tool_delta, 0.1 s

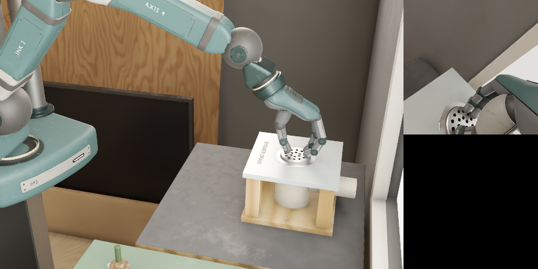R 189 512 922, 1 100 0, 98 -1 -22, 23, tips 15 29 124, 21 66 125, 4 67 124. Camera 645, 0 46 89, 100 0 0

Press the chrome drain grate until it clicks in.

R499499517502500500515t499490502i500508502m501503502
